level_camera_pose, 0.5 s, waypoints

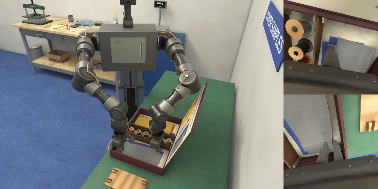R -114 906 780, 0 100 1, -39 1 -92, 14. L 98 932 802, 5 100 3, -41 5 -91, 0. Base. Camera 1752, 0 56 83, 100 0 0
R472727445500600501461501408014 L524733451505600503459505409000 B500500500

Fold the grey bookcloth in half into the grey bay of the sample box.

R477724450500600501461501408006 L525733450505600503459505409000
